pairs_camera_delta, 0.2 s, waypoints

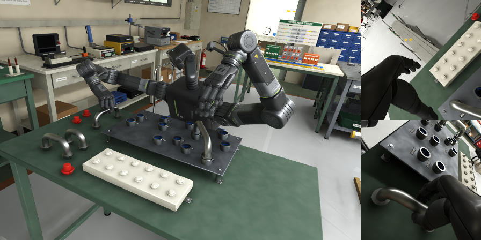R -366 -47 1181, -8 90 43, 88 27 -39, 20, tips 15 27 125, 24 61 125, 6 62 125, -10 40 65, -21 39 59. L 96 -44 760, -8 90 43, 66 -27 70, 96, tips 15 12 123, 21 -106 124, 4 -106 125, -13 -107 122, -28 -104 102. Base. Camera 1411, 8 -90 -43

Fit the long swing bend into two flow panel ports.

R: position x=+1 y=-2 z=-1 grip=-16 thumb thumb_x=+2 thumb_y=+16 thumb_z=-5 index index_x=-1 index_y=-8 index_z=-3 middle middle_x=+0 middle_y=-8 middle_z=-4 ring ring_x=+0 ring_y=+0 ring_z=-3 little little_x=+1 little_y=+0 little_z=-2 | L: position x=+0 y=+0 z=+0 rotation rx=+0.0 ry=+0.0 rz=+0.1 | base forward=+0 left=+0 turn_left=+0.0
